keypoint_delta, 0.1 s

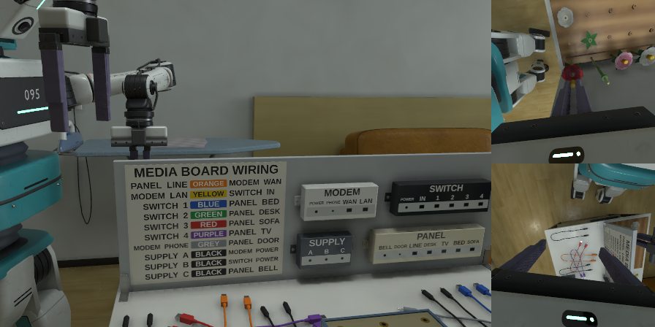R -268 85 666, 0 100 0, 13 0 99, 128. L -250 303 939, 2 99 -15, 98 0 18, 13. Base. Camera 538, 0 23 97, 100 -2 0

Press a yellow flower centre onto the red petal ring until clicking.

L500500501488500497513500501 B500500500
